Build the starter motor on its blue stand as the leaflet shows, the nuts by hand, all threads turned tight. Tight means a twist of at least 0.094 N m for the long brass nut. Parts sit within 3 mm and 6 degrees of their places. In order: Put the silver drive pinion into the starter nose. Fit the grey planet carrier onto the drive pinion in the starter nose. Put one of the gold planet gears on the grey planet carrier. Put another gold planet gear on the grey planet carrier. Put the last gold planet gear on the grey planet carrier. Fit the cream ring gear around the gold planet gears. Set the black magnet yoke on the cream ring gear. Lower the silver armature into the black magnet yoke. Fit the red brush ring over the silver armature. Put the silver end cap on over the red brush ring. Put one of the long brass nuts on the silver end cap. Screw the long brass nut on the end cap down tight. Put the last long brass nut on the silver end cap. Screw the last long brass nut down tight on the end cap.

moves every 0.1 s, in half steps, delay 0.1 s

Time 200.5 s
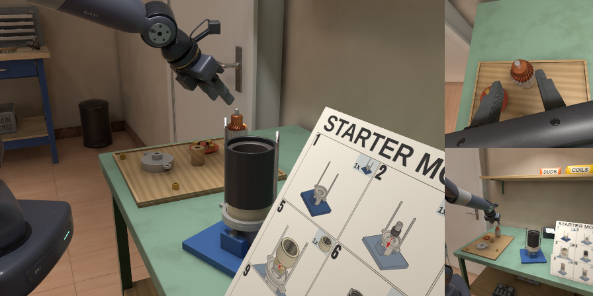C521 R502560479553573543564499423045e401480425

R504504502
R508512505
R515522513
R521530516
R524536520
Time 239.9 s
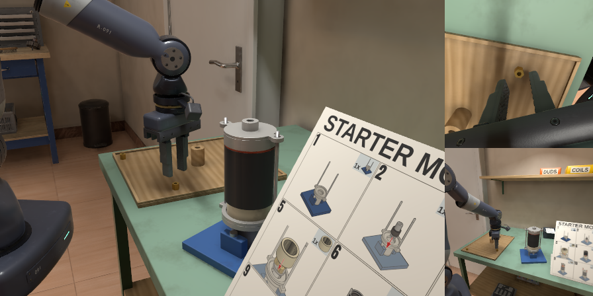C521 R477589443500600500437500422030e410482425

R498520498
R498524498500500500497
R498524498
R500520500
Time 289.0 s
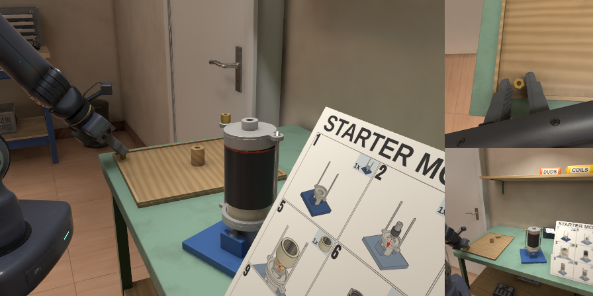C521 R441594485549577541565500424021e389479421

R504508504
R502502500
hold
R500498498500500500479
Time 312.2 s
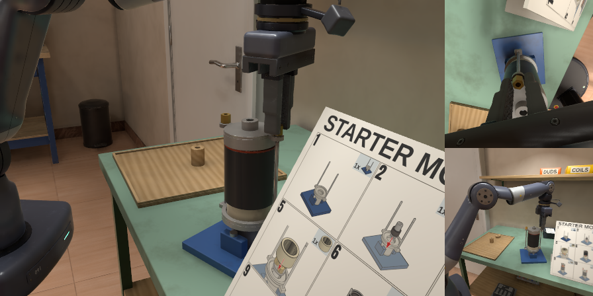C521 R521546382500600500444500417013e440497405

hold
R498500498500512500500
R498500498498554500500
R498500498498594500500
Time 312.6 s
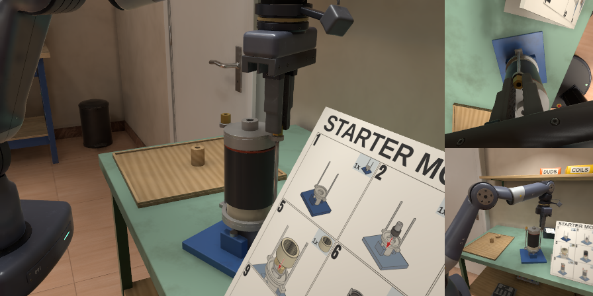C521 R521546382500600500431500428012e440497405

R498500498498614500500
R496500498500616500500
R496500498500616500500
R496500498498618500500
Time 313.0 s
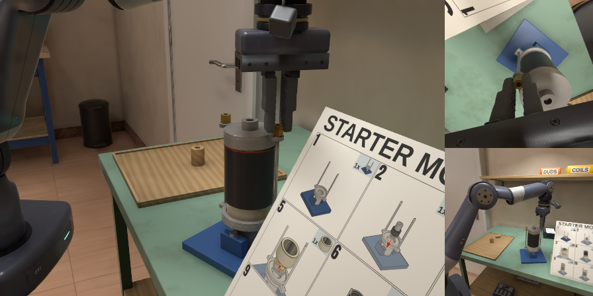C521 R521546382500600500400500505012e440497405

R496500498498616502500
R496500498500618502500
R496500498500616500500
R496500498500616500500
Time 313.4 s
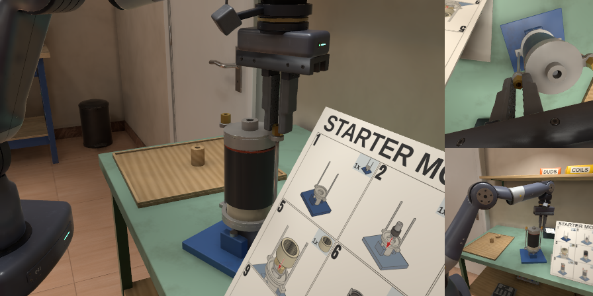C521 R521546382500600500440500580012e440497405

R496500498500618502500
R496500498500618502500
R496500498500618500500
R496500498500616500500
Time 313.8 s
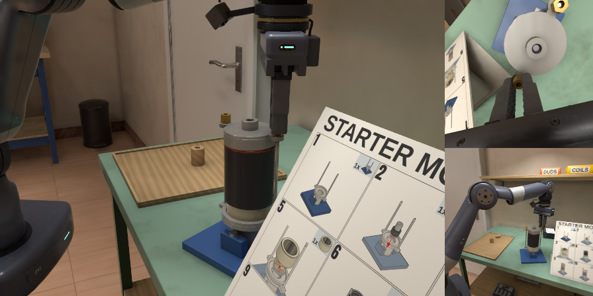C521 R521546382500600500523500597012e440497405

R496500498500616502500
R496500498500616502500
R496500498498616500500
R496500498498618500500
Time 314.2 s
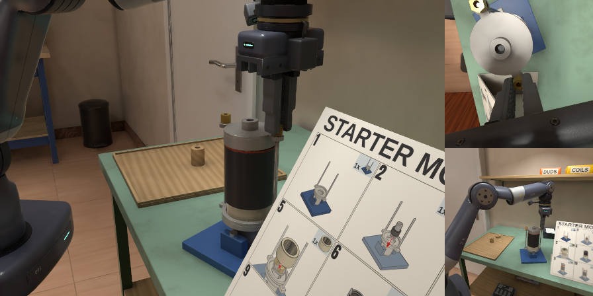C521 R521546382500600500589500545012e440497405

R496500498500616500500
R496500498500618500500
R496500498500618502500
R496500498500616502500
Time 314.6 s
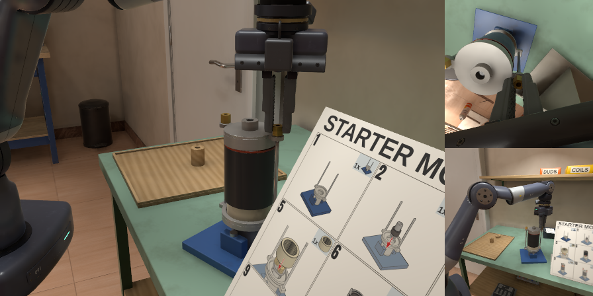C521 R521546382500600500595500470012e440497405

R496500498500618500500
R496500498498616500500
R496500498498616502500
R498500498500606500500
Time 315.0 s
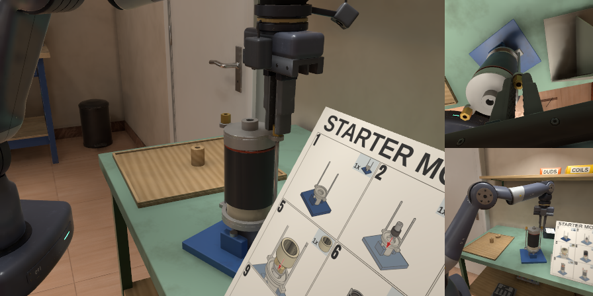C521 R521546382500600500538500408012e440497405

R498500498500564500500
hold
hold
R498500498500500500510
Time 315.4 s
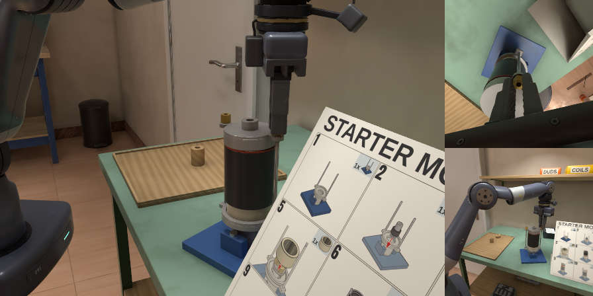C521 R521546382500600500500500400012e440497405

R498500498500500500509
hold
hold
hold
R498498500500470500500
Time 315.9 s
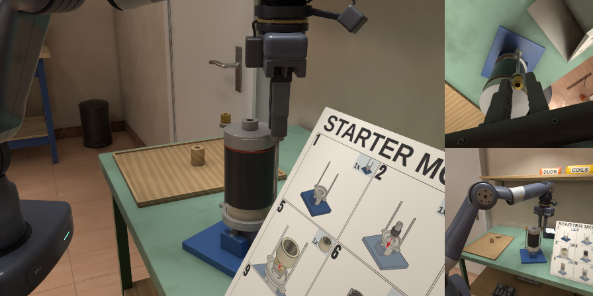C521 R520546382500600500499500400021e440497404

R498498500500422500500
R498498500500392500500
R498498500500384500500
R498498500500384500500
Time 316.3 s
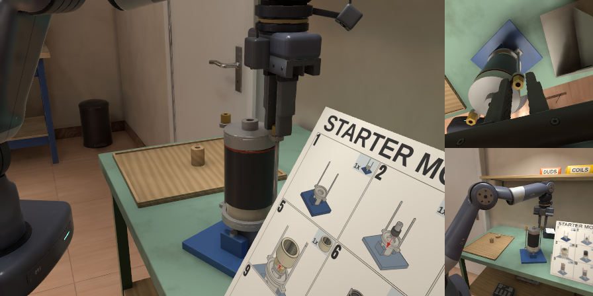C521 R520546382500600500546500411021e440497404

R498500500500382500500
R496500500502384500500
R496498500502386500500
R498498498500384500500
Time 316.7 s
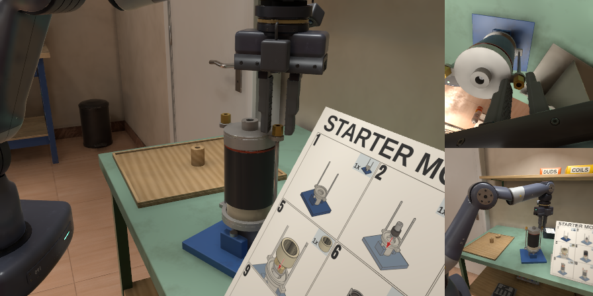C521 R520546382500600500599500489021e440497405

R498498500500382500500
R498498500502384500500
R498498500502384500500
R498500498500384500500
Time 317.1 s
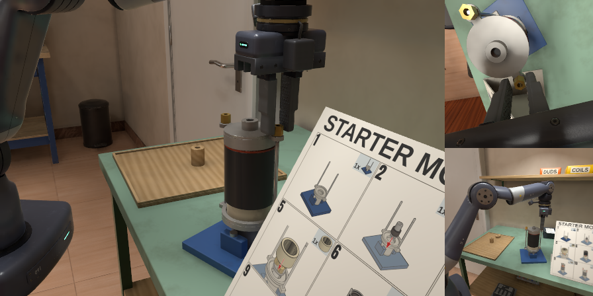C521 R520546382500600500572500569021e440497405

R498500500500384500500
R498498500500382500500
R498498500502384500500
R498498500502384500500
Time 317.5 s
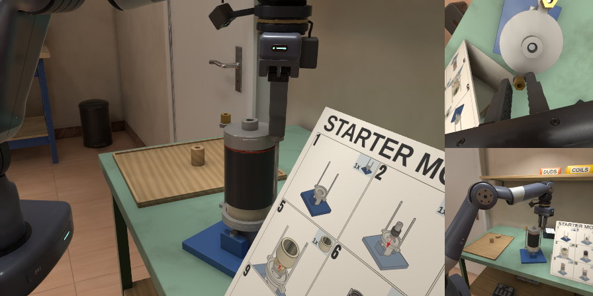C521 R520546382500600500504500600021e440497405

R498498500500384500500
R498498500500384498500
R498498500500384500500
R498500498500384500500
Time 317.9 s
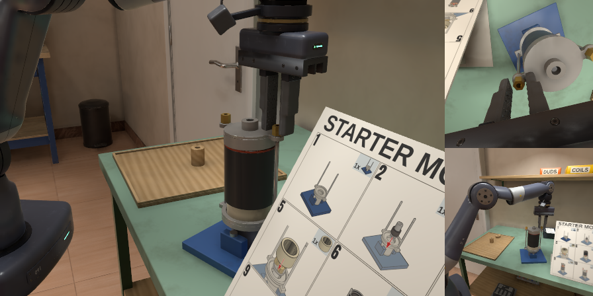C521 R520546382500600500426500568021e440497405

R498500500500384500500
R498498500502384500500
R498498500502384500500
R498500498500414500500
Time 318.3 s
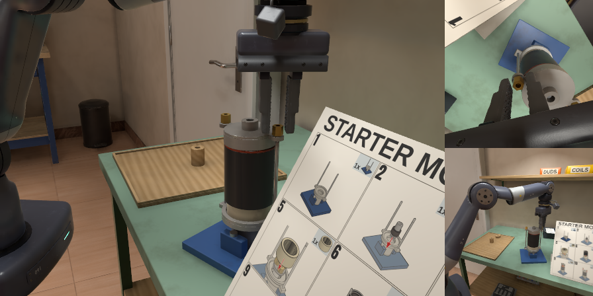C521 R520546382499600500403499476021e440497404

R498498500500460498479
R498498500
R498498498500500500500
R496498498
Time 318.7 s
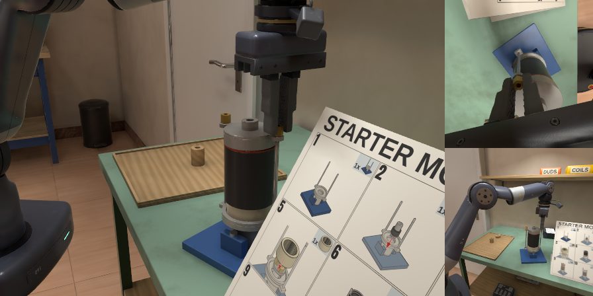C521 R521546382500600500414500450013e440497405

hold
R496498498500532500500
R496498498500578500500
R496498498498606500500
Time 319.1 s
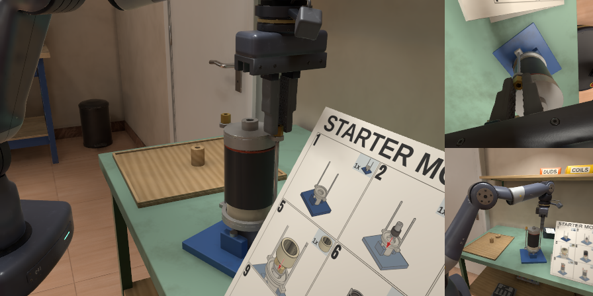C521 R521546382500600500409500458012e440497405

R496498498498616500500
R496498498500618500500
R496498498500618500500
R496498498500618500500
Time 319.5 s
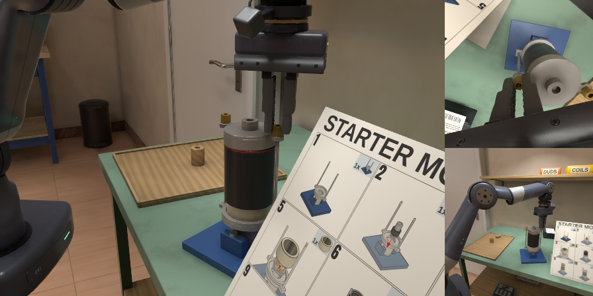C521 R521546382500600500412500547012e440497405

R496498498500618502500
R496498498500618502500
R496498498500618500500
R496498498500616500500
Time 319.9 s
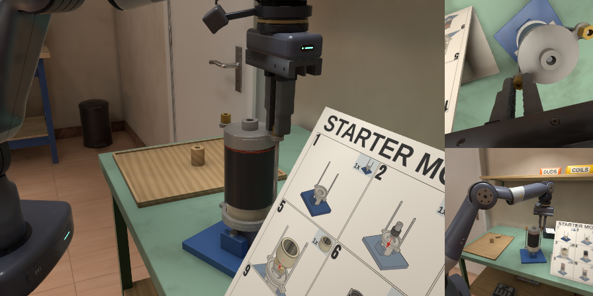C521 R521546382500600500469500595012e440497405

R496498498500618502500
R496498498500618502500
R496498498498618502500
R496498498498616500500
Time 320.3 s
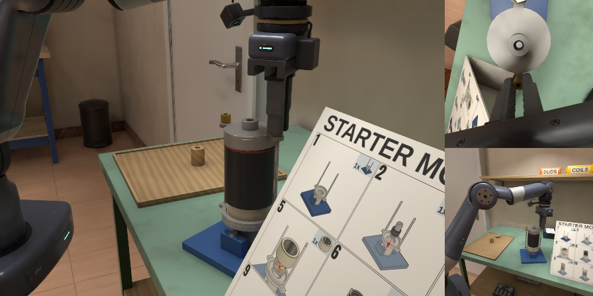C521 R521546382500600500553500585012e440497405

R496500498500618500500
R496500498500618500500
R496500498500620500500
R496500498500620502500
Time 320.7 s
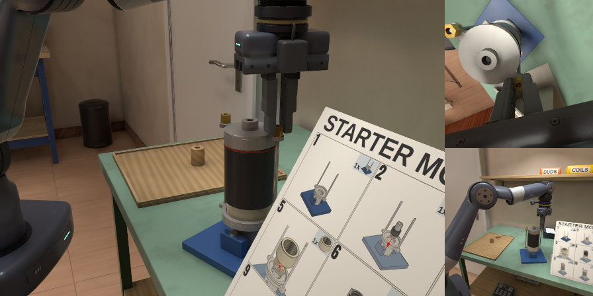C521 R521546382500600500600500504012e440497405

R496500498500618502500
R496500498498618500500
R496500498498616500500
R496500498500588500500
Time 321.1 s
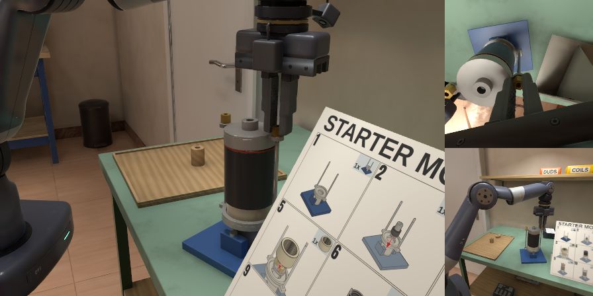C521 R521546382500600500575500434012e440497405

R496500498500542502500
hold
hold
R496500498500500500510
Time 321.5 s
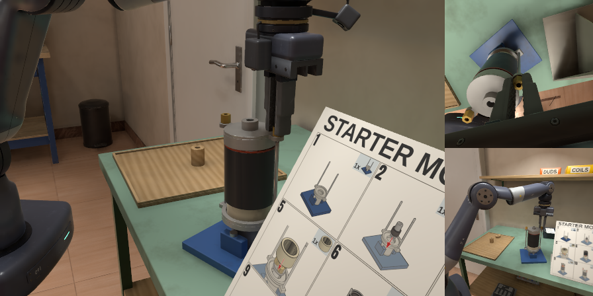C521 R521546382500600500544500410012e440497405

R496500498500500500509
hold
R498498500
R498498500500490500500
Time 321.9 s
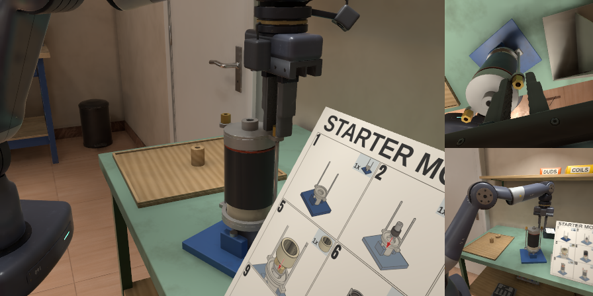C521 R520547382500600500544500410021e440497405

R498498500500448500500
R498498500500406500500
R498498500500386500500
R498500500500384500500
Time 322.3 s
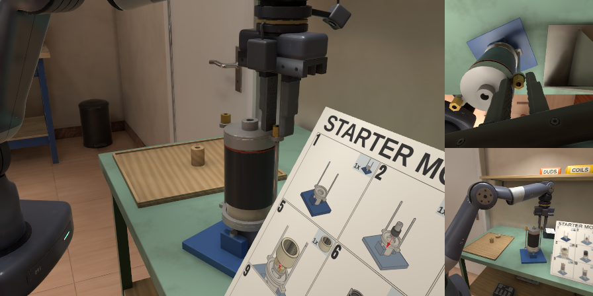C521 R520546382500600500580500440021e440497405

R498500500502382500500
R498498500502384500500
R498498498500386500500
R498498500500384500500
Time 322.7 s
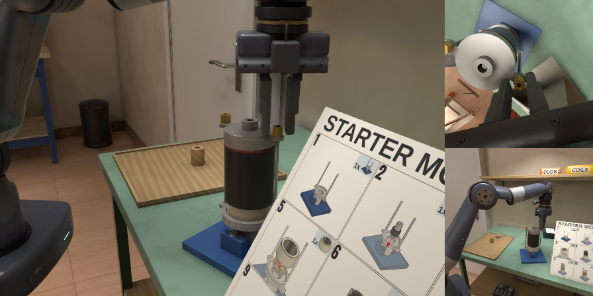C521 R520547382500600500597500524021e440497405

R498498500500384500500
R498498500502384500500
R498498500502382500500
R498500498500384500500
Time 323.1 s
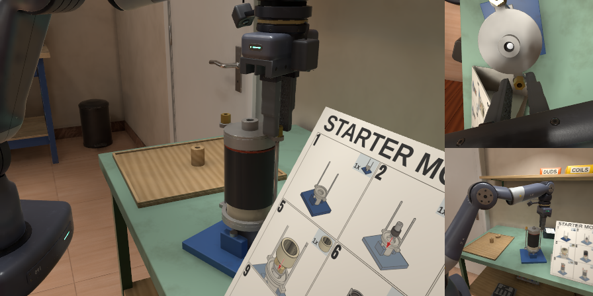C521 R520546382500600500554500584021e440497405

R498498498500384498500
R498498500500384500500
R498498500500384500500
R498500500500384500500
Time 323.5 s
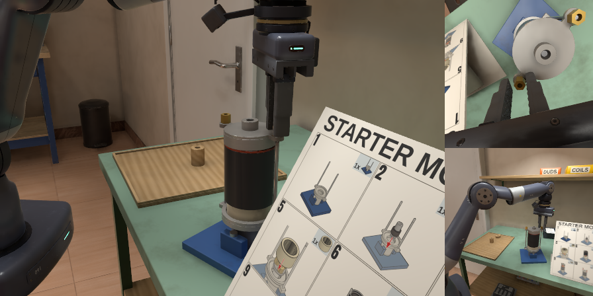C521 R520546382500600500470500595021e440497405

R498498500500384500500
R498498500500384500500
R498500500502382500500
R498500500502384500500
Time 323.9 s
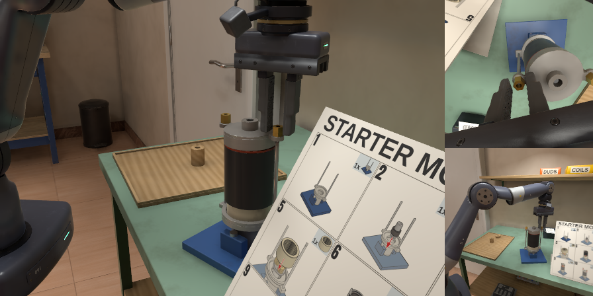C521 R521546382500600499408500538021e440497405

R498498498500384500500
R498498500500382500500
R498498500500382500500
R498498500500396498500
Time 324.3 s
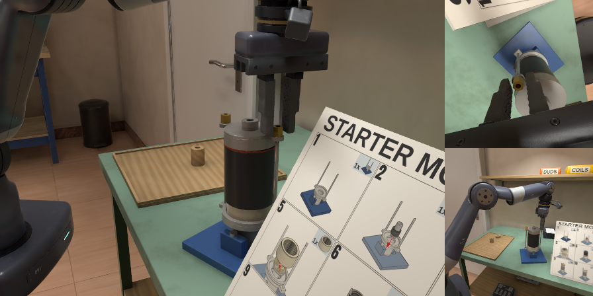C521 R520547382499600500412499453021e440497405

R498498500500438498500
R496498500500480500479
hold
hold
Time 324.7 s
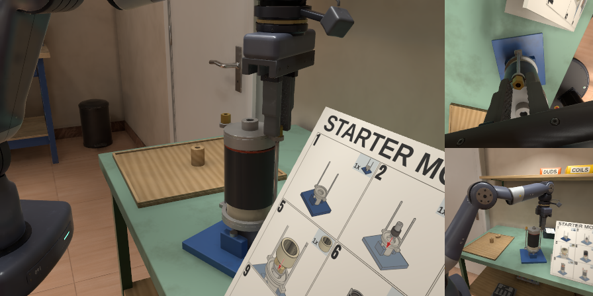C521 R520546382500600499444499417021e440497405

hold
hold
hold
hold
hold
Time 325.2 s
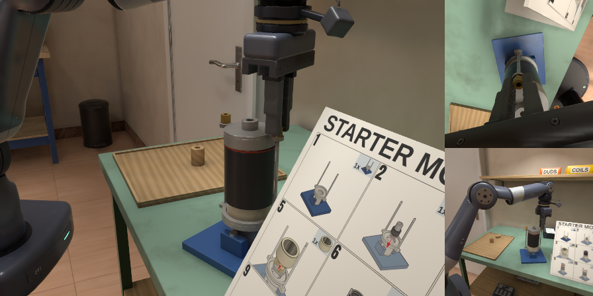C521 R520546382500600500444500417012e440497405

R498500498500510500500
R498500498500552500500
R498500498500596500500
R498500498500614500500
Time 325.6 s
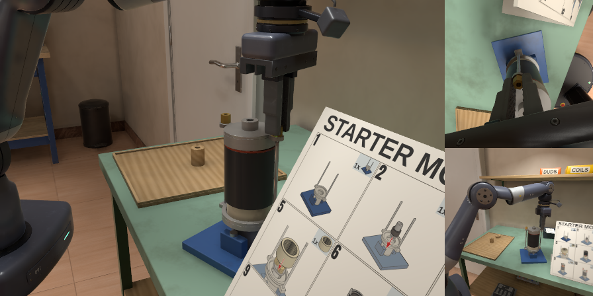C521 R520547382500600500424500435012e440497405

R498500496500616500500
R498500496500618500500
R496500496500618500500
R496500496498618502500
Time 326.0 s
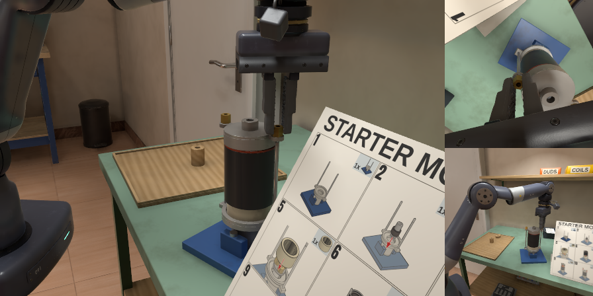C521 R521547382500600500401500515012e440497405

R496500496498618502500
R496500496500618500500
R496500496500618500500
R496500498500618502500
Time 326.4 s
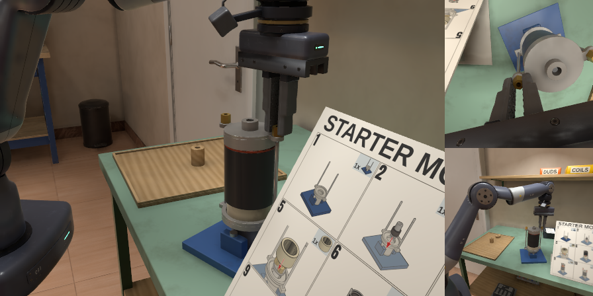C521 R521547382501600500449500586012e440497405

R496500498500618502500
R494500499500618502500
R494500499500616502500
R494500499500618502500
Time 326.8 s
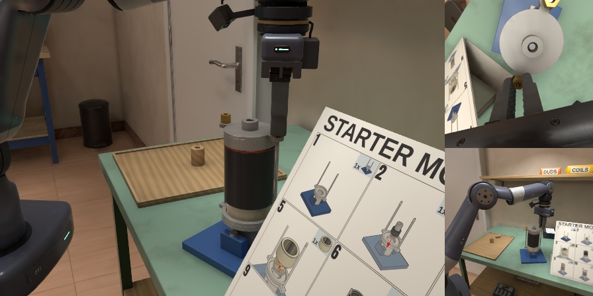C521 R521547382500600500523500597012e440497405

R494500499500618502500
R496500498500618502500
R496500498498616502500
R496500500498618500500
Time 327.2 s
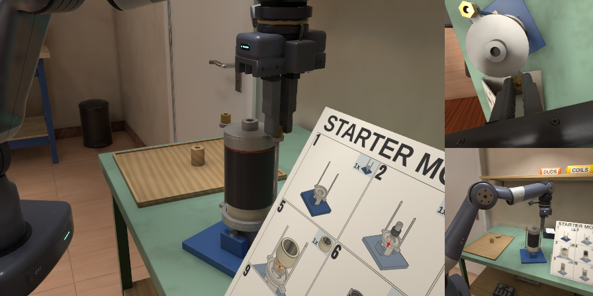C521 R521547382500600500594500535012e440497404

R496500500500616500500
R496500500500616500500
R496500500500616500500
R496500500500616500500
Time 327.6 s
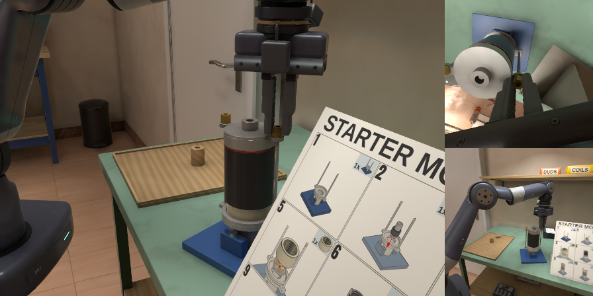C521 R521547382500600500591500459012e440497405

R498500500500618500500
R498500498500618500500
R498500498500604500500
R498500498500564500500
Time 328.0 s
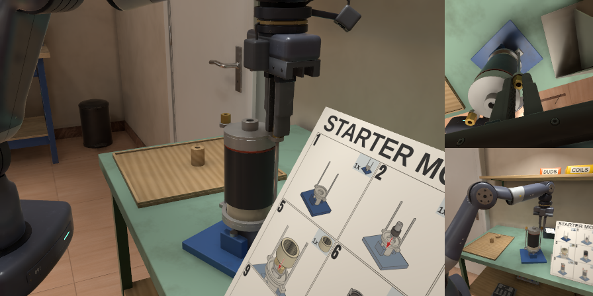C521 R520547382500600500518500402012e440497405

hold
hold
R498500498500500500510
R498500498500500500509
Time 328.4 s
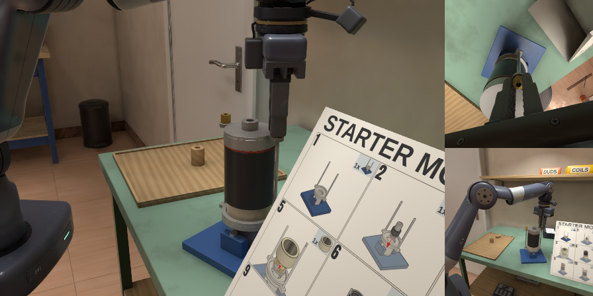C521 R520547382500600500500500400012e440497405

hold
hold
hold
R498498500500470500500
